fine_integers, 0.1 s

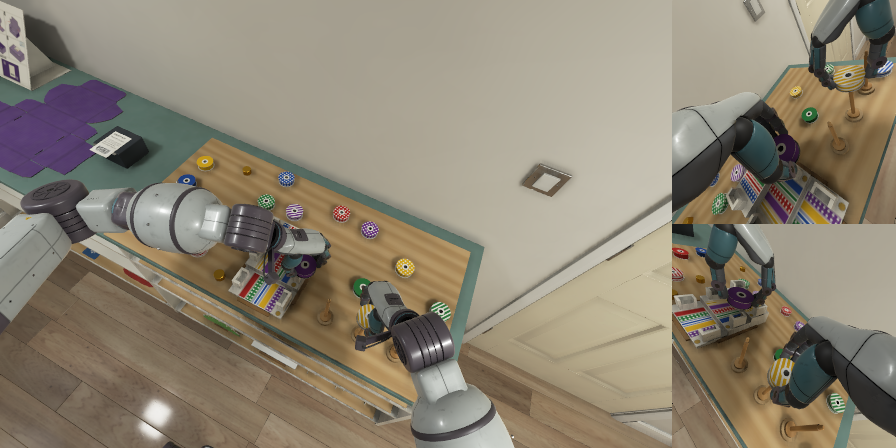R 584 -257 178, -5 9 -100, 90 43 0, 52, tips 22 21 153, 30 93 155, 6 94 154. L 625 -59 191, 0 0 -100, -82 58 0, 51, tips 22 -23 153, 30 -94 155, 6 -96 154. Base. Camera 280 -222 944, 55 16 -82, 42 -90 10
58386,-25741,17836,-16366,-25792,-782,5161,2173,2129,15344,2983,9286,15464,582,9375,15423,62459,-5920,19064,14465,-27852,21,5105,2210,-2346,15323,2956,-9414,15469,569,-9567,15423,0,0,0

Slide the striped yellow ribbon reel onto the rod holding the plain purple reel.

58406,-25816,14811,-16372,-25802,-790,3613,2185,3091,15239,2943,8644,15368,605,9033,15374,62434,-5959,19105,14467,-27857,21,3578,2308,-3677,15113,2940,-8565,15367,585,-9176,15332,3,-4,-1
